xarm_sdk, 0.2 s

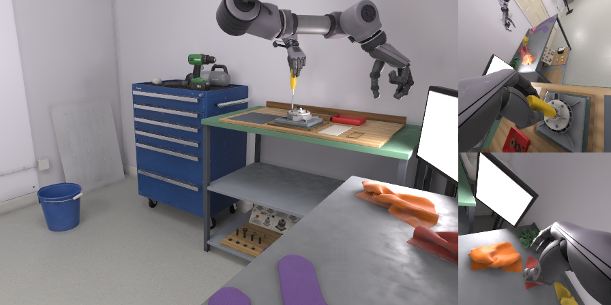R 380 -399 1119, 0 0 -100, 98 -18 0, 41, tips 15 19 124, 23 75 126, 5 75 125, -11 40 66, -27 38 59. L 395 454 1104, 8 2 -100, -4 100 2, 19, tips 16 -28 124, 22 -64 125, 5 -61 125, -12 -43 56, -28 -40 50. Base. Camera -207 -1330 1243, 15 95 -29, 99 -15 1
right.set_servo_cartesian([380.4, -399.1, 1119.4, -179.9, 0.2, 79.9])
right.set_gripper_position(367)
right.move_thumb(14.9, 18.5, 124.5)
right.move_index(23.0, 74.9, 125.7)
right.move_middle(5.0, 75.0, 125.4)
right.move_ring(-11.3, 40.1, 66.0)
right.move_little(-27.0, 37.5, 59.4)
left.set_servo_cartesian([394.7, 453.7, 1104.0, 179.0, 4.9, -177.9])
left.set_gripper_position(172)
left.move_thumb(15.5, -28.3, 124.3)
left.move_index(22.0, -64.0, 125.1)
left.move_middle(5.0, -61.5, 124.7)
left.move_ring(-11.8, -42.8, 55.7)
left.move_little(-27.7, -40.1, 50.5)
base.move(0.0, 0.0, 0.0)

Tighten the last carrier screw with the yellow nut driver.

right.set_servo_cartesian([380.1, -399.9, 1119.7, -179.9, 0.0, 79.8])
right.set_gripper_position(369)
right.move_thumb(14.5, 18.4, 124.8)
right.move_index(23.3, 75.1, 125.7)
right.move_middle(5.0, 75.7, 125.4)
right.move_ring(-11.4, 40.1, 66.1)
right.move_little(-27.3, 37.4, 59.1)
left.set_servo_cartesian([393.8, 452.5, 1103.5, 179.4, 4.0, -199.5])
left.set_gripper_position(44)
left.move_thumb(21.1, -64.5, 108.2)
left.move_index(20.0, -39.3, 114.5)
left.move_middle(5.0, -49.2, 118.6)
left.move_ring(-11.7, -42.8, 55.6)
left.move_little(-27.5, -40.2, 50.4)
